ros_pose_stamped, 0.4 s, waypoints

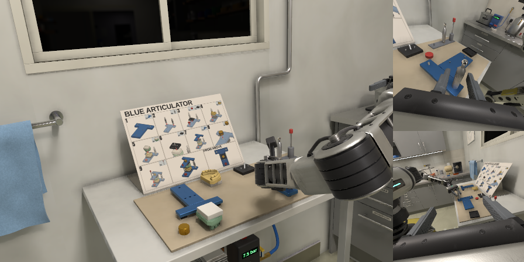R 342 -116 270, 0 99 -15, 100 1 6, 110. L 318 315 77, 56 -73 -39, -78 -62 3, 39. Base. Camera -372 860 474, 90 -34 -28, -38 -92 -8
right_pose: {position: {x: 0.3418, y: -0.1159, z: 0.2697}, orientation: {x: -0.518, y: -0.552, z: -0.475, w: 0.449}}
right_gripper: {position: 0.1100}
left_pose: {position: {x: 0.3185, y: 0.3146, z: 0.0772}, orientation: {x: 0.754, y: -0.356, z: 0.493, w: 0.250}}
left_gripper: {position: 0.0387}
base: {forward: 0.0000, left: 0.0000, turn_left: 0.000}

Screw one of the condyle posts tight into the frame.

right_pose: {position: {x: 0.3417, y: -0.1160, z: 0.2696}, orientation: {x: -0.518, y: -0.552, z: -0.475, w: 0.449}}
left_pose: {position: {x: 0.3203, y: 0.3116, z: 0.0746}, orientation: {x: 0.882, y: -0.312, z: 0.316, w: 0.159}}
base: {forward: -0.0002, left: 0.0000, turn_left: 0.000}
